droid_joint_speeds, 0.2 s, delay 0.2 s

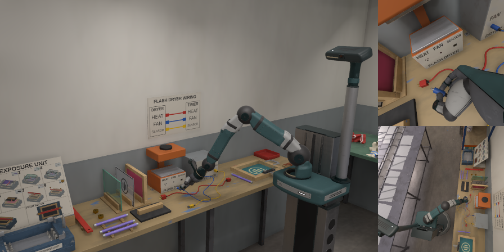R joints 52 49 104 -13 100, 482 -484 66, 83 -10 -54, -44 -70 -55, 1, tips 18 35 105, 18 57 107, 6 45 63. Torso joints 704. Base. Camera 1498 1037 936, -56 -79 -26, -81 58 1

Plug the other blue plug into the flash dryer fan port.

[0.12, 0.01, -0.15, 0.30, 1.00, 1.00, 0.000, 0.010, -0.005, 0.001, -0.010, -0.005, 0.000, 0.000, 0.000, 0.000, 0.000, 0.000, 0.00]
